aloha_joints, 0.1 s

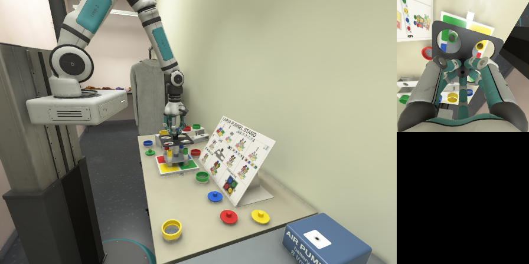R joints -28 24 133 0 24 -129, 391 178 182, 0 0 -100, -92 39 0, 24, tips 0 -19 146, 18 -6 146, 11 16 147, -11 17 146, -20 -6 146. Torso joints 865. Base. Camera 442 -684 473, 7 94 -32, 100 -7 2
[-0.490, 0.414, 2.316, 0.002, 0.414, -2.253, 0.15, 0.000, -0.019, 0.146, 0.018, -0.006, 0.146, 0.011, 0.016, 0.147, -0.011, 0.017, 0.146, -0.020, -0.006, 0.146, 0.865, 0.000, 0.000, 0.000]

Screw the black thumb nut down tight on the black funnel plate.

[-0.491, 0.416, 2.316, 0.006, 0.413, -1.796, 0.06, 0.000, 0.002, 0.134, -0.010, 0.004, 0.127, -0.007, -0.008, 0.127, 0.005, -0.007, 0.128, 0.009, 0.003, 0.128, 0.865, 0.000, 0.000, 0.000]
